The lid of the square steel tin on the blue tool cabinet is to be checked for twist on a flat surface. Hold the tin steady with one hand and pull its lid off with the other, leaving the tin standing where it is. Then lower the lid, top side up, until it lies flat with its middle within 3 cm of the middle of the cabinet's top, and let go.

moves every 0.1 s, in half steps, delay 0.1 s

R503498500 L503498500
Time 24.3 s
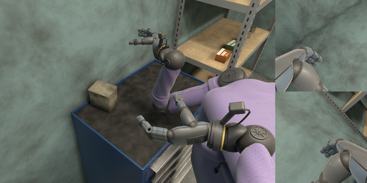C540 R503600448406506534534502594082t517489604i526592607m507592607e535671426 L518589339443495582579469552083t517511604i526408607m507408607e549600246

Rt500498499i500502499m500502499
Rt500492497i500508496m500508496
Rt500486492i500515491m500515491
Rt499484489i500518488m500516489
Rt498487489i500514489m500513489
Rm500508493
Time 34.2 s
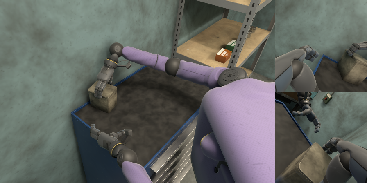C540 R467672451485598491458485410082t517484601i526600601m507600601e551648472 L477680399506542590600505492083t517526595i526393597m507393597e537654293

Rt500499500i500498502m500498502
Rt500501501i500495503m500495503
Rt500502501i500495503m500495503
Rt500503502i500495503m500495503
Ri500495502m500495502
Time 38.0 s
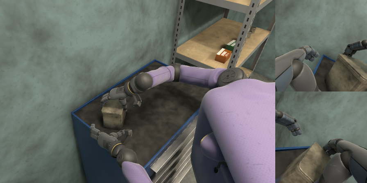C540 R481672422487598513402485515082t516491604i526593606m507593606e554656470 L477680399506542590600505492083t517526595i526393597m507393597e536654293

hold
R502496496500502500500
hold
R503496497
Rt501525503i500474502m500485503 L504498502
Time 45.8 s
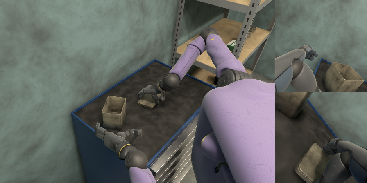C540 R523694459503599510414498551082t516492604i526592607m507592607e591617490 L485667389508542591599504489083t517528593i526391595m507391595e536653278

hold
L501498502
L500498503
hold
hold
L502498499
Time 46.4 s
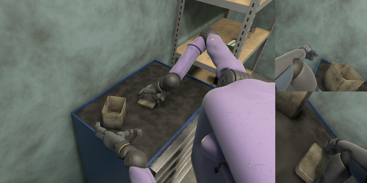C540 R523694459503599510414498551082t516492604i526592607m507592607e591617490 L485667389508542591599504489083t517528593i526391595m507391595e536653278

hold
Rt501520503i500478502m500487502
Rt500502500i500498500m500499500
Rt500498500i500501499m500501499
Rt500497499i500503498m500503498
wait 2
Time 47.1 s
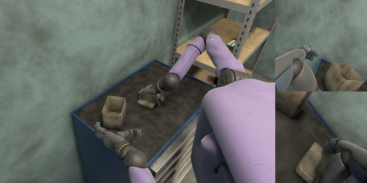C540 R522695459503599510414497551082t515487603i526597605m507597605e590617491 L485667389508542591599504489083t517528593i526391595m507391595e536653278

Rt501495498i500502498m500502498
R507504497t502496498
Rt502497498i500502498
Ri500499501m500497502
Rt503495497i500499501m500499501
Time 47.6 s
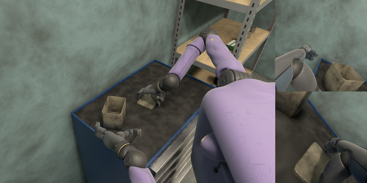C540 R522695459503599510414498551082t515485602i526599602m507599602e590617491 L485667390508542591599504489083t517528593i526391595m507391595e536653278

R505502496t503496497
R505500496t502493496i500503498m500503498
Rt501494496i500503497m500502498
R503488497t501492495i500506495m500505496
R503466497t499497498i500506495
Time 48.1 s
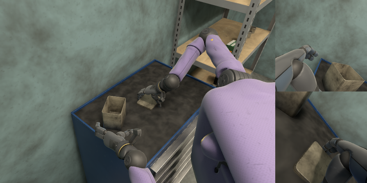C540 R523696459503599510414497551082t518478598i526601602m507601602e590618491 L485667389508542591599504489083t517528593i526391595m507391595e536653278

R496440495t499495497i500508494m500507495
R484418493503500503500t499498498
R470404488504498505500i500503498
R460402486504498505500i500501499
R455406482503498507500
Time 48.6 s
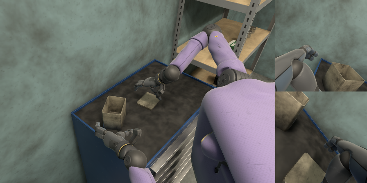C540 R518677457501599512414495551082t517472593i526609596m507609596e592614490 L485667389508542591599504489083t517528593i526391595m507391595e536653278

R453414476503496507500
R452428466505492509500e430622492
R447450450505484509500e412628476
R441468432506476511500e401606459
R440484422504474512500
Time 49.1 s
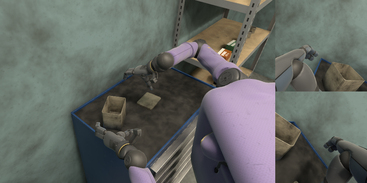C540 R503659448492599514410487542082t517472593i526609596m507609596e574640486 L485667390508542590599504489083t517528593i526391595m507391595e536653278

R443490423504472512500
R450492432504476512500
R462494446505480509500
R473494460502486506500
R483494473501490504500
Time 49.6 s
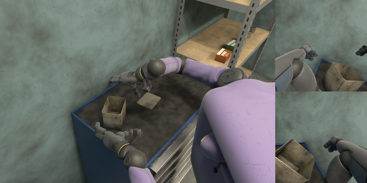C540 R489657431481597516405478521082t517472593i526609596m507609596e559651476 L485667389508542591599504489083t517528593i526391595m507391595e536653278

R494498487
hold
hold
hold
R491516492503498497500
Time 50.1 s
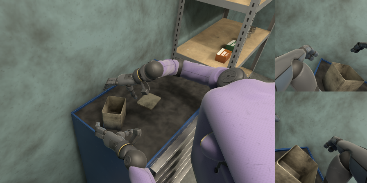C540 R487657429479597515405476518082t517472593i526609596m507609596e558651475 L485667389508542590599504489083t517528593i526391595m507391595e536653278

R480536485509496495500
R476546483511494494500
R479546486509494495500
R484548490506496498500
R491548495503498497500t500503503i500496503m500496503
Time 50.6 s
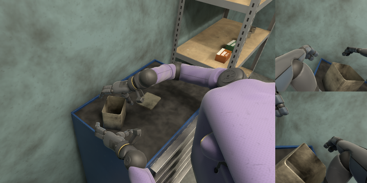C540 R482668426482596521403479513082t517472593i526609596m507609596e555656472 L485667389508542590599504489083t517528593i526391595m507391595e536653278

R495538497t500502502i500498501m500499501
R499528496t500508505i500493503m500497502
R500514497t500502501i500499500m500499500
Rt500502501i500496502m500498501
hold
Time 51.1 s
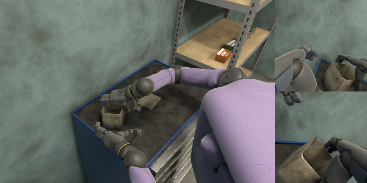C540 R481676426483596522403480512082t517477596i526605598m507605598e556659471 L485667389508542591599504489083t517528593i526391595m507391595e536653278

Rt500501501m500499501
Rt500503502i500497502m500499501
Rt500504502i500496502m500499501
Rt500505502i500495502m500498501
Rt500498500i500498503m500498503
Rt500501502i500498503m500498503
Rt500501502i500497503m500497503
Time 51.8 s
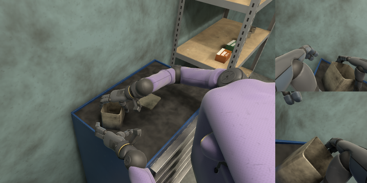C540 R481676426483596522403480512082t517480599i526600602m507600602e556659471 L485667389508542591599504489083t517528593i526391595m507391595e536653278

Rt500504502i500495503m500495503
Ri500494503m500494503
Rt500503501i500500499m500494503
Rt500498499i500502499m500494502
Rt500505502i500494502m500497501
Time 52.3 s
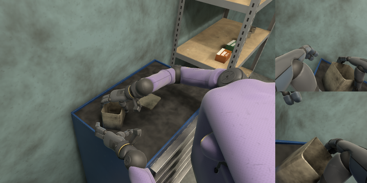C540 R481676426483596521403480512082t517483601i526595605m507595605e556659471 L485667389508542591599504489083t517528593i526391595m507391595e536653278

Rt500515504i500488502m500493501
Rt501525506i500481503m500490502
hold
Rt500519503i500481502m500489502
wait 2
R500498503500496500500
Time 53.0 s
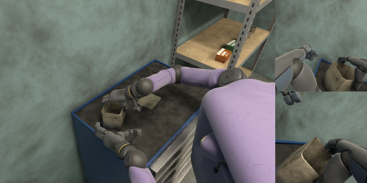C540 R481676426483596521403480512082t517491604i526592606m507592606e557659471 L485667389508542591599504489083t517528593i526391595m507391595e536653278

R498498507500488500500
R497496513500482500500
R495496517500476500500
R492496522501470502500
R490496526501464502500
